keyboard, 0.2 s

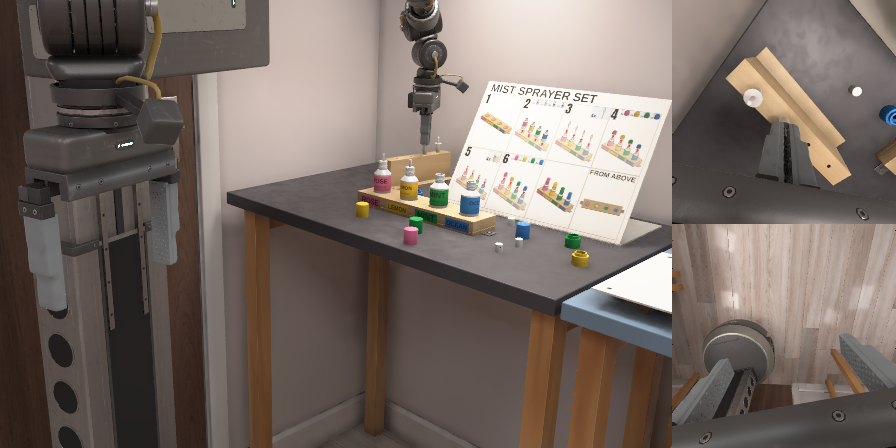R -180 217 572, 0 100 0, -52 0 -86, 110. L 227 337 1830, 0 100 0, -31 0 -95, 4. Base. Camera 447, 0 29 96, 100 -1 0

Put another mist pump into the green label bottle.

L> r6 x4
